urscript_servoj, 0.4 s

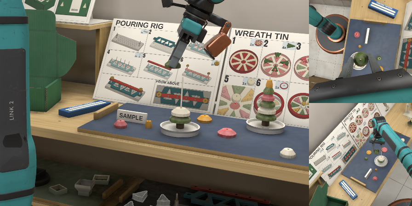R joints 36 -6 103 13 101 35, 470 -230 200, -13 37 -92, 94 33 0, 43. Camera -841 -634 432, 92 32 -25, 34 -94 4
servoj([0.6209, -0.1001, 1.8052, 0.2347, 1.7627, 0.6153])
rq_move(156)

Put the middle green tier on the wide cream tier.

servoj([0.6961, -0.0903, 1.8133, 0.1979, 1.7690, 0.5249])
rq_move(169)
